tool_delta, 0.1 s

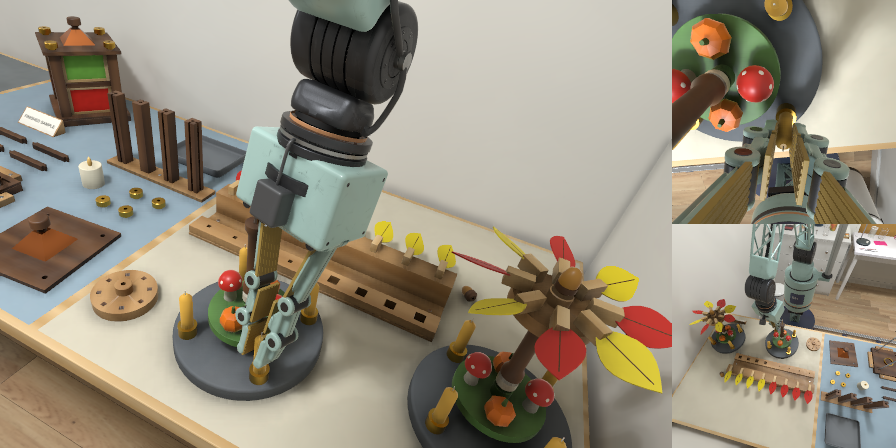R -26 419 338, -17 97 -20, 77 0 -64, 15. Camera 512, 9 58 81, 99 -15 0

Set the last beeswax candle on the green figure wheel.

R502500507500500500494
